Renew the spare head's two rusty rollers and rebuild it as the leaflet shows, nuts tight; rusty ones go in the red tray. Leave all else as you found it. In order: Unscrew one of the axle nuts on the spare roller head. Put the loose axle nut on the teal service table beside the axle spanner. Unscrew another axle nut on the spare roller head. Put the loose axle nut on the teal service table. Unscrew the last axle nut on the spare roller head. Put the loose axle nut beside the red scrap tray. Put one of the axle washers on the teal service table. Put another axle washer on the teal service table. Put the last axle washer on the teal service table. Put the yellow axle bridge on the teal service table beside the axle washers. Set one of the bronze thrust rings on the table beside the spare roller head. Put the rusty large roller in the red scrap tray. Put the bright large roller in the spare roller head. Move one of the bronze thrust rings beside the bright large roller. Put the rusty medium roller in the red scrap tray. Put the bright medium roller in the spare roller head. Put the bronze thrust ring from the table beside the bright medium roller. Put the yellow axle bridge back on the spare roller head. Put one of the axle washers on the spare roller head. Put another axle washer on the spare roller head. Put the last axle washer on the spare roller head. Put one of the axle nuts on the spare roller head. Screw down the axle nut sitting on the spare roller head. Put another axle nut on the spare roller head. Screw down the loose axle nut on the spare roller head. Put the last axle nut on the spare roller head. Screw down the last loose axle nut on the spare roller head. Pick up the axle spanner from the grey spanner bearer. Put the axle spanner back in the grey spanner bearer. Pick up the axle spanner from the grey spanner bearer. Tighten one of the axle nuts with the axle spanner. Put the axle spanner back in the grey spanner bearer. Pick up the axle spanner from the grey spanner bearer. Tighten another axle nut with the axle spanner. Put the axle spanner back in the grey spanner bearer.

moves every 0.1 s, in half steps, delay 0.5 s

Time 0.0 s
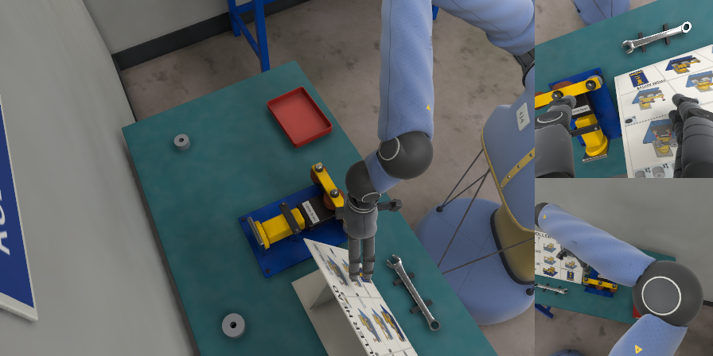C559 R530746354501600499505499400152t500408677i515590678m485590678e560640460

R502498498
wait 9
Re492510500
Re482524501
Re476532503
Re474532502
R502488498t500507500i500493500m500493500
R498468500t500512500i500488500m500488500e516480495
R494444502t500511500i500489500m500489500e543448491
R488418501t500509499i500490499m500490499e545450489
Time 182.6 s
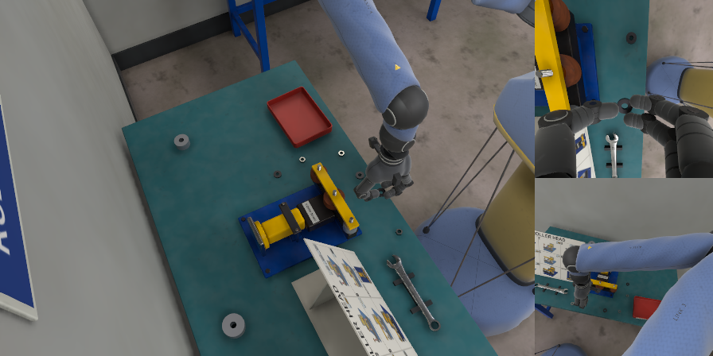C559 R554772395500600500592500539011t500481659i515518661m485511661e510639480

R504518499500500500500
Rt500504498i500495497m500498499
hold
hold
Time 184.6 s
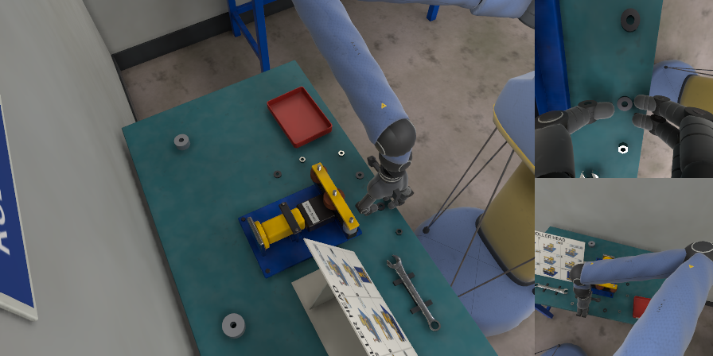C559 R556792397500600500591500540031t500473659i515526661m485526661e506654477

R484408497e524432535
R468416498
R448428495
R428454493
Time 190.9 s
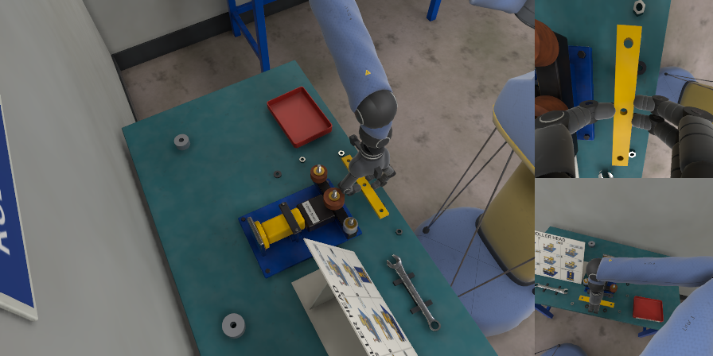C559 R545783408500600500592500540023t500476658i515522660m485522660e511647497

hold
hold
R512510502
R521524508
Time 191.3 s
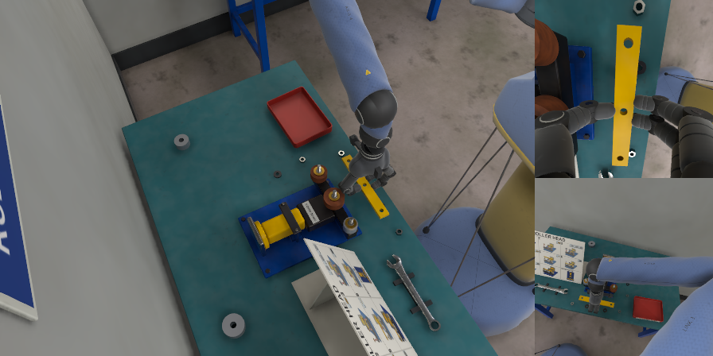C559 R544783408500600500591500540023t500476658i515522660m485522660e511647496

R529532511502498500500
R529534511
R521530508e496528501
R510522504e499520508
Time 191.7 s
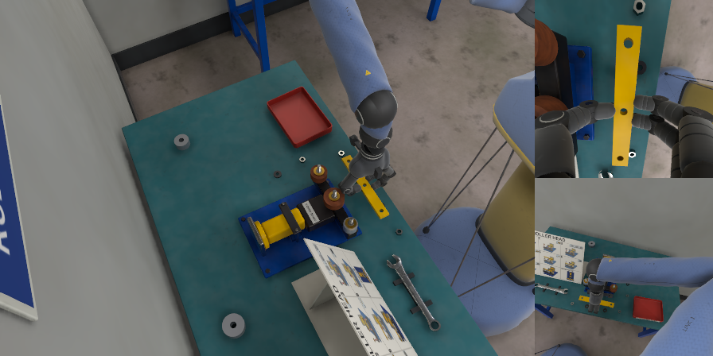C559 R545785408500600500592500540023t500476658i515522660m485522660e511648496

Re501512508
R504498499
R502494498
hold
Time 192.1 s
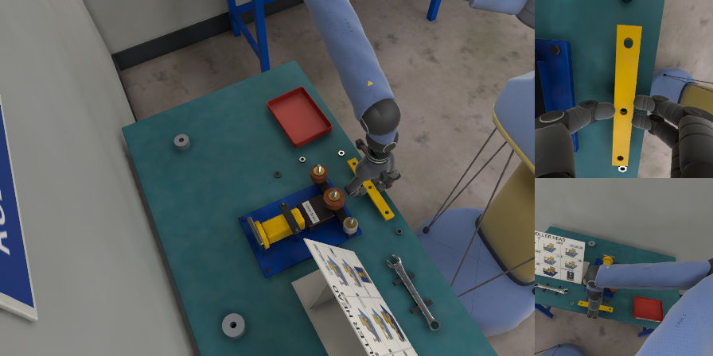C559 R550793410500600501591500541023t500476658i515522660m485522660e509655494

R502496498t500506498i500494498m500494498
Rt500502499i500498499m500498499
R502494498t500499500i500501500m500501500
Rt500498500i500502500m500502500
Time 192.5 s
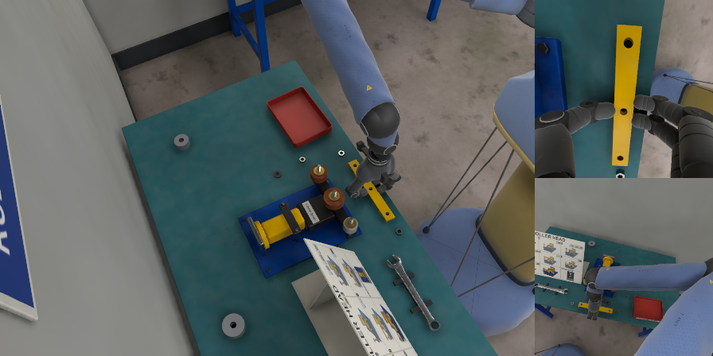C559 R550795411500600501591500541023t500476658i515522660m485522660e509656494

R502492498t500497500i500503500m500503500
Rt500496500i500504500m500504500
Rt500493500i500507500m500507500
Rt500495500
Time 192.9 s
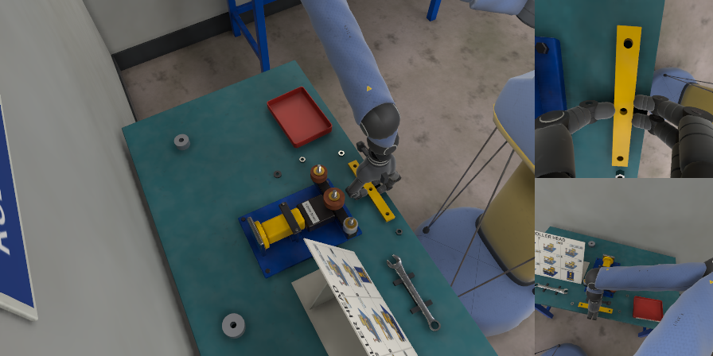C559 R550795411500600501591500541025t500475659i515523660m485523660e509656494

hold
Rt500503500i500497499m500497499
R502490500t500504500
R502480500m500496500
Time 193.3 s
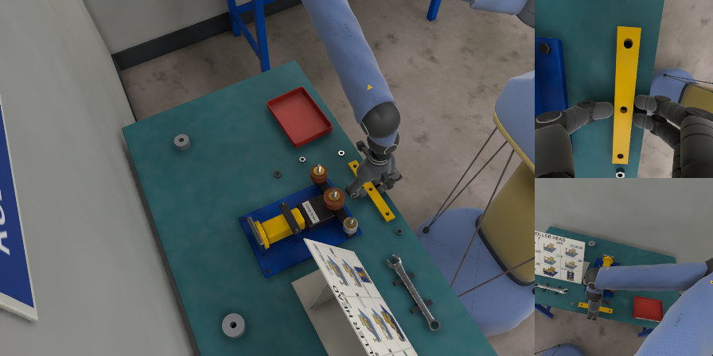C559 R550794411500600500591500541034t500471659i515527661m485527660e509656494

R502472498e505480517
R502468498e506476511
R500460498e507470516
R495448495500500500500e511462518
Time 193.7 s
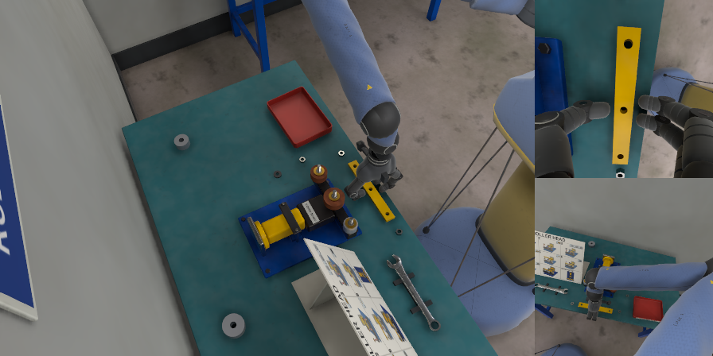C559 R550794411500600501591500541035t500470658i515528660m485528660e509656494

R493428493e516448523
R490408490e520436524
R482402487e522434524
R471406481e523436520
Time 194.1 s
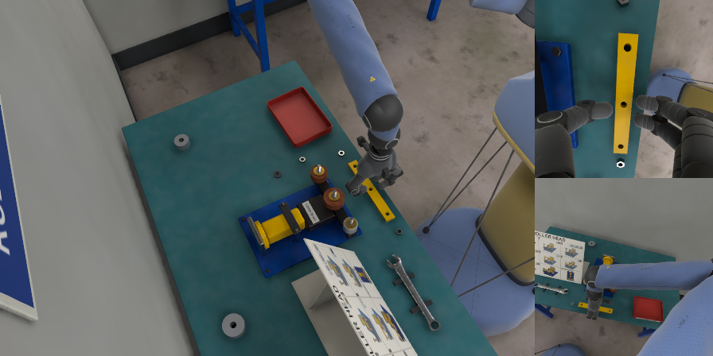C559 R550787411499600500591500541032t500472658i515527660m485526660e511650496

R449430469e517456507
R427456455e505476493
R417482451e498492479
R419496451
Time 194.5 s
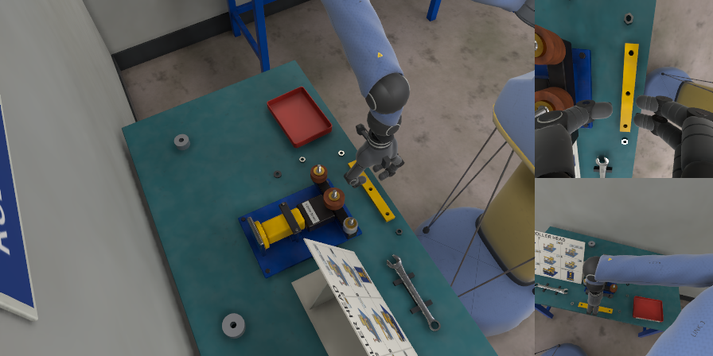C559 R547768409499600500591501541032t500472658i515527660m485526660e515636500

R438504463
R460506475500502502500
R484504489
R499500496
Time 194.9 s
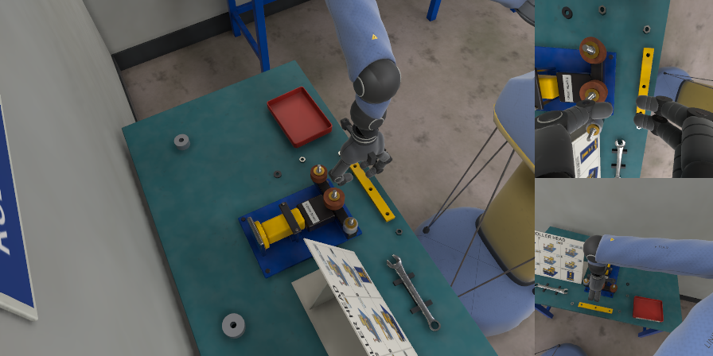C559 R532758400500600500591500541032t500472658i515527660m485526660e516628497

hold
R502498498
R502500498t500502500i500496500m500497500
R502516500t500503500
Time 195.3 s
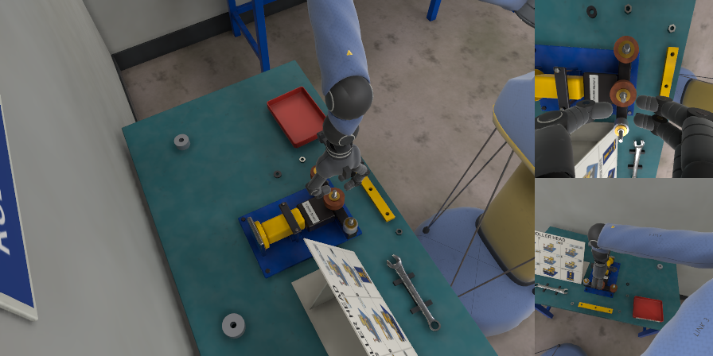C559 R522759395501600500592499540032t500472658i515527660m485526660e515630493

R500532500
R500542500t500500499i500499500m500498499e491526494
R500544500t500502499i500498500m500497499
R502536498t500499500i500500501m500499500
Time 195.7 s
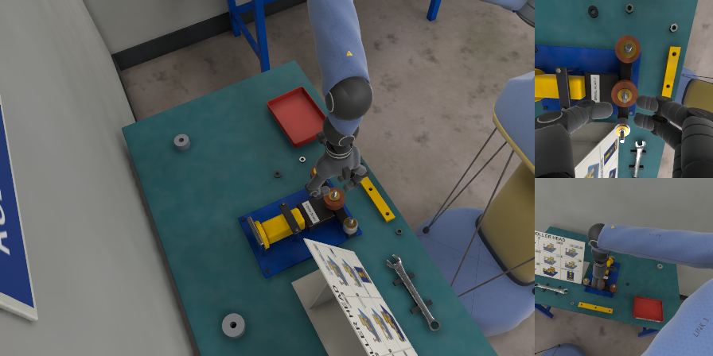C559 R522760395500600500592500540031t500472658i515526660m485526660e515630493

R504526499t500501500i500498500m500498500
Rt500501501i500501501m500501501
R502500500i500501500
Ri500501500
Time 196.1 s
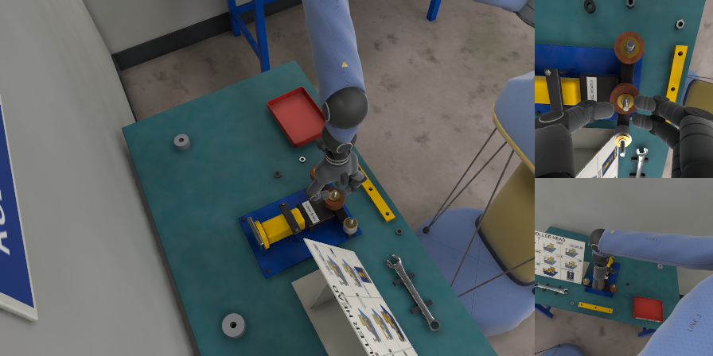C559 R521769395500600500591500540026t500474658i515523660m485523660e513635491

Rt500505500i500495500m500495500
hold
Rt500505500i500495500m500495500
Rt500499499i500499499m500499499
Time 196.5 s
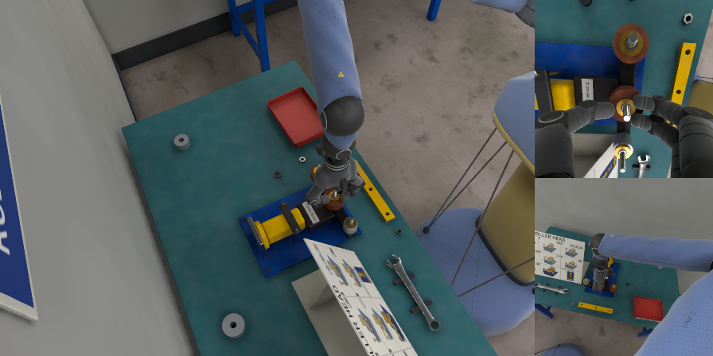C559 R521772395500600500591500540024t500476659i515522660m485522660e512638491

Rt500501499i500498498m500498498
Rt500502498i500496498m500496498
hold
hold
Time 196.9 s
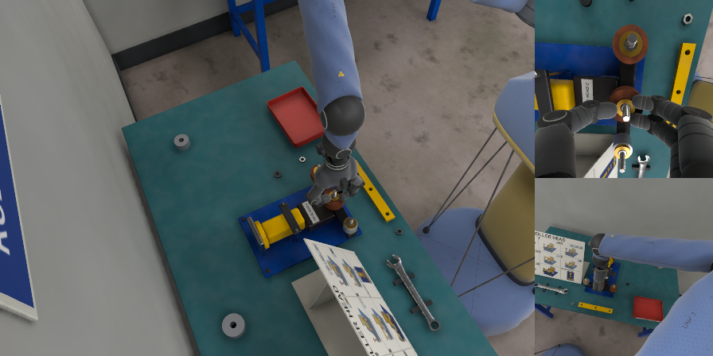C559 R521772395500600500591500540019t500479659i515521661m485520661e512638491

R502480498
R502460498
R502448498
R498446500i500497498m500497498e512468512
R479458504
R454470510
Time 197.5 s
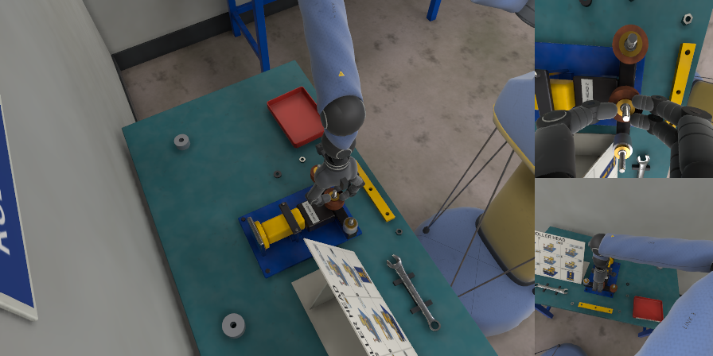C559 R521772395500600500591500540019t500479658i515521661m485520661e512637491

R426484519
R406492524
R400498527e504504521
R400498527e504502513
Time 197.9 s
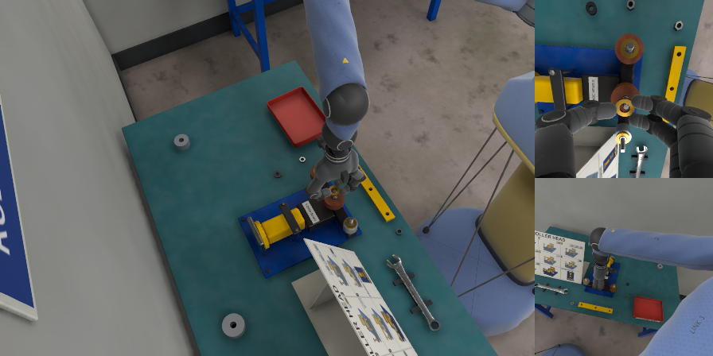C559 R520761395500600500591500540019t500478658i515520660m485519660e515631494

R400502525e499510506
R404514526e495518503
R415538524
R429564520
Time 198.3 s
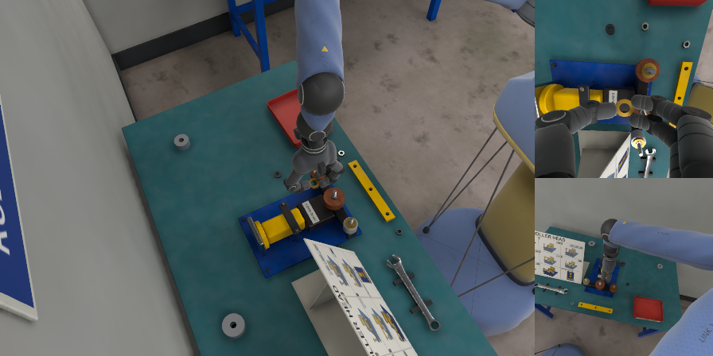C559 R502759400501600500592499540019t500478658i515520660m485519660e516631500

R453586512
R473598505e481558480
R485596503
R491586503
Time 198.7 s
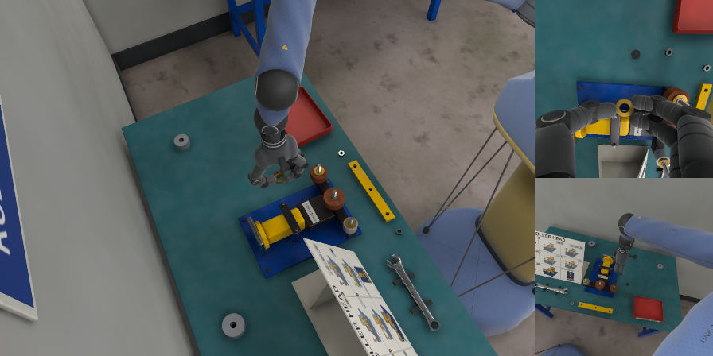C559 R480762407501600500592499540019t500478658i515520660m485519660e515634500

R496566501
R502542498
R504518499
hold
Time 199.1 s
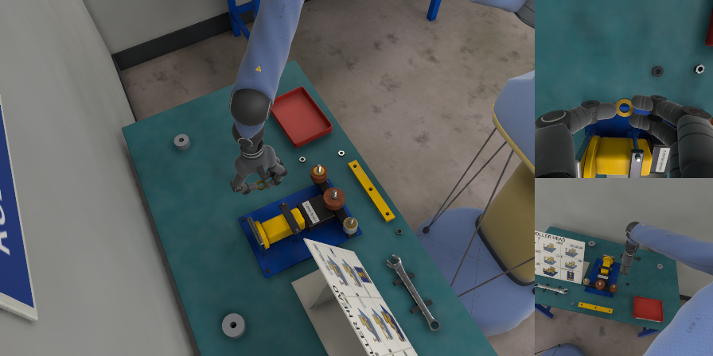C559 R470782409501600500592499540019t500478658i515520660m485519660e511646496

hold
hold
R502496498i500499499m500499499
Rt500501500i500499500m500499500
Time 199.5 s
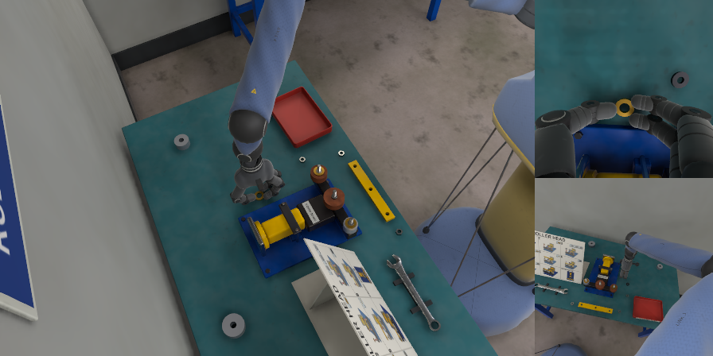C559 R468795410501600500591499540019t500478658i515520660m485519660e510653494

R502494498t500499500i500501500m500501500
Rt500497500i500502500m500502500
Rt500496500i500504500m500504500
Rt500496500i500505500m500505500
R502496498
Ri500502500
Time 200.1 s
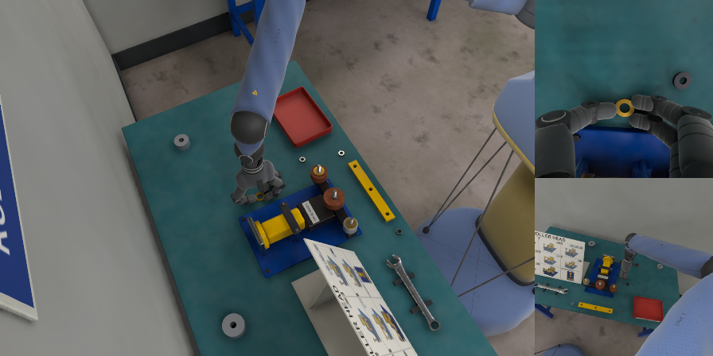C559 R468795410500600500592500540019t500478658i515520660m485519660e510653494

hold
hold
hold
R504496501
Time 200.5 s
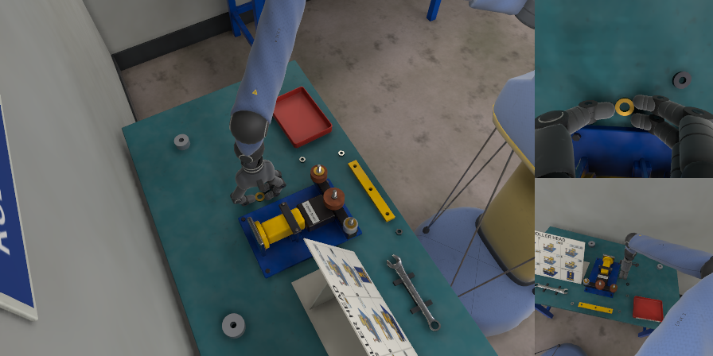C559 R468794410500600500592500540027t500474658i515524660m485523660e510653494

hold
R502496498
R502496498
hold
R502490498t500492500i500508500m500508500
R502480498t500488505i500516510m500516510
R504466499t500485511i500512509m500512509e502482498
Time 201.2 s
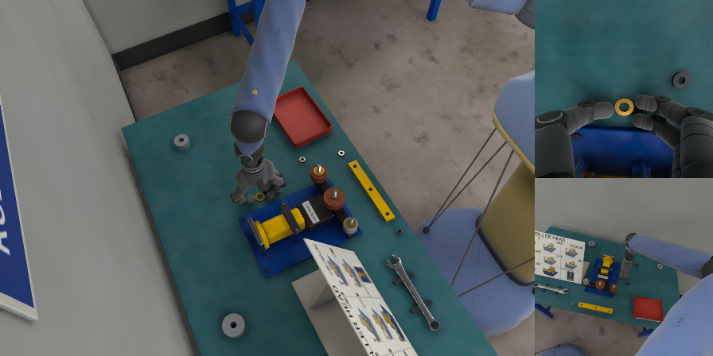C559 R469794410500600500592500540029t500473658i515525660m485525660e510652495

R508452499t500490511i500508508m500508508
R511432496i500505505m500505505
R515410495t500497503i500504503m500504503
R521396496t500499501e516446513
R526394492e517444509
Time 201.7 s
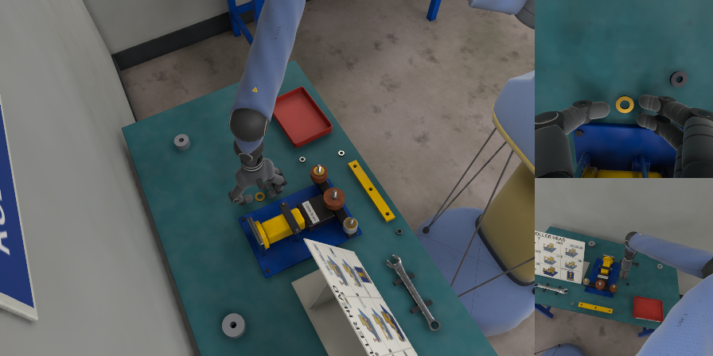C559 R469790410500600500592500540053t500463663i515538668m485537668e510650495

R541402487t500501499e516450511
R564418481
R584442474t500499500
R599468471t500499500
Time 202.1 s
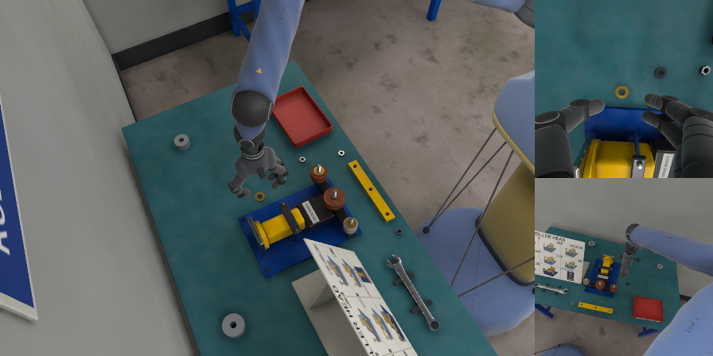C559 R471772409499600500592501540064t500456671i515542672m485542672e514639499

R605488470e500490490
R607494470e499492484
R607498470e495498481
R605502470e492504474
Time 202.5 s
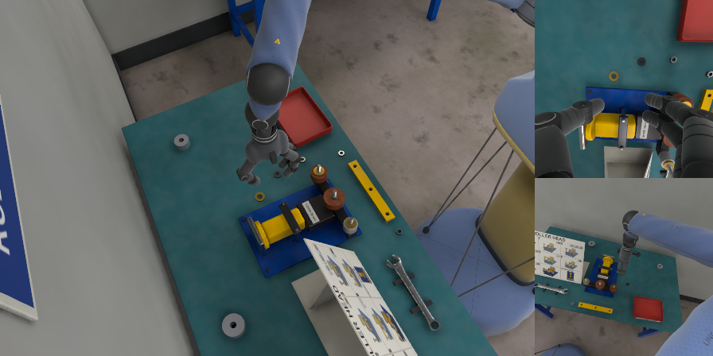C559 R484755405499600500592501540063t500457670i515542672m485542672e517630502

R590506473e492506476
R566514481
R541514489
R517506495
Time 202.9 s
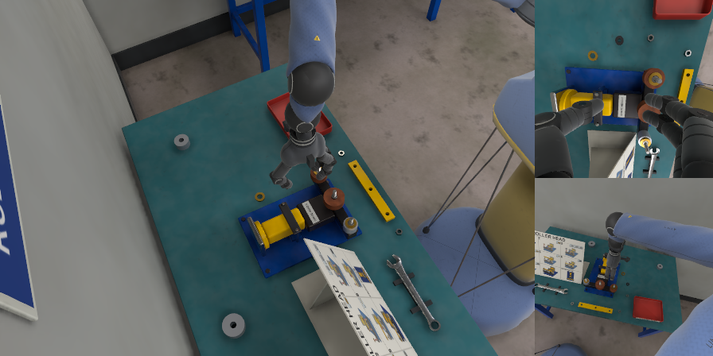C559 R507753399499600500592501540064t500456670i515542672m485542672e517627499

hold
hold
R502512498
R502532498
